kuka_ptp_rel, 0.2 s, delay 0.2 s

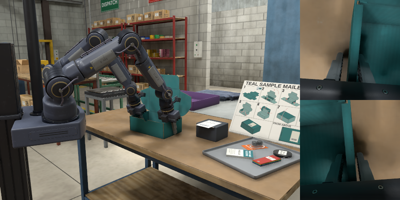R joints -3 60 -7 83 -15 22 -16, 605 -160 23, 28 13 -95, 44 -90 0, 24. L joints -49 71 -38 98 12 18 46, 502 50 24, 27 14 -95, 45 -90 0, 24. Torso joints 564. Base. Camera 22 -1326 443, 36 91 -19, 93 -37 -2

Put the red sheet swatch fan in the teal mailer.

R: PTP_REL {A1 -2.20, A2 -3.79, A3 -0.80, A4 -0.27, A5 0.21, A6 7.98, A7 0.76}
R: GRIP(35.3)
L: PTP_REL {A1 0.28, A2 -6.54, A3 0.73, A4 0.38, A5 -0.97, A6 7.28, A7 -2.07}
L: GRIP(35.4)
